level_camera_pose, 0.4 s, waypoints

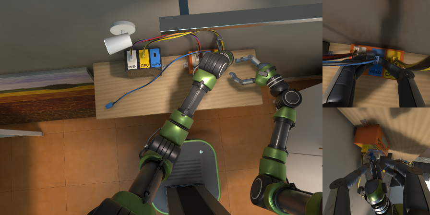R 308 984 293, -80 47 38, -27 28 -92, 40, tips 0 -29 145, 12 28 146, -12 28 146. L 210 1013 358, -15 89 44, 98 10 15, 6, tips 0 11 144, 12 -11 147, -12 -11 147. Base. Camera 1952, 0 99 13, 100 0 0
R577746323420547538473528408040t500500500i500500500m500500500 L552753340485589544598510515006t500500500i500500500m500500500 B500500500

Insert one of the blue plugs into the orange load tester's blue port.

R578745326427550547466533412040 L552754341486588544599509515000t500471482i500526486m500524487
